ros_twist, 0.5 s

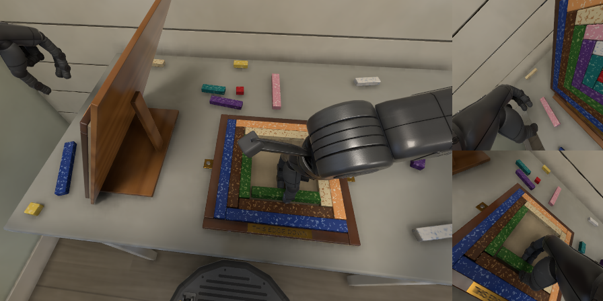R 336 -86 828, -34 0 -94, 94 0 -34, 20, tips 15 29 124, 24 64 125, 6 64 125, -10 43 56, -22 42 51. L 479 405 954, 1 0 -100, -98 18 -1, 34, tips 15 -22 125, 24 -72 126, 6 -72 126, -10 -40 66, -21 -38 59. Base. Head 6 47. Camera 157 10 1240, 54 7 -84, 10 -99 -2

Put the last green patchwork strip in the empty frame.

right_twist: {linear: {x: -0.029, y: -0.001, z: 0.004}, angular: {x: 0.00, y: 0.00, z: 0.00}}
right_gripper: {position: 0.032}
right_thumb: {thumb_x: -0.001, thumb_y: -0.012, thumb_z: 0.001}
right_index: {index_x: 0.000, index_y: 0.011, index_z: 0.000}
right_middle: {middle_x: 0.000, middle_y: 0.011, middle_z: 0.001}
right_ring: {ring_x: 0.000, ring_y: -0.003, ring_z: 0.004}
right_little: {little_x: 0.000, little_y: 0.000, little_z: 0.000}
left_twist: {linear: {x: 0.000, y: 0.000, z: 0.000}, angular: {x: 0.00, y: 0.00, z: 0.00}}
left_gripper: {position: 0.034}
left_thumb: {thumb_x: 0.000, thumb_y: 0.000, thumb_z: 0.000}
left_index: {index_x: 0.000, index_y: 0.000, index_z: 0.000}
left_middle: {middle_x: 0.000, middle_y: 0.000, middle_z: 0.000}
left_ring: {ring_x: 0.000, ring_y: 0.000, ring_z: 0.000}
left_little: {little_x: 0.000, little_y: 0.000, little_z: 0.000}
cmd_vel: {linear: {x: 0.000, y: 0.000}, angular: {z: 0.000}}
head: {pan: 0.00, tilt: 0.00}
